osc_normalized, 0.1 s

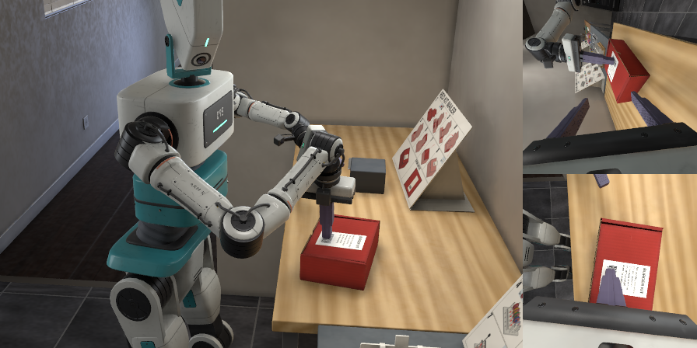R 435 -20 84, 0 26 -97, 100 -1 0, 0. L 407 174 147, 58 -75 -32, -30 17 -94, 100. Base. Camera 685 -1436 830, -26 89 -38, 96 29 1

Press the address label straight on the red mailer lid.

[0.000, 0.004, -0.007, 0.000, 0.000, 0.000, 1.00, 0.000, 0.000, 0.000, 0.000, 0.000, 0.000, -0.56, 0.000, 0.000, 0.000]
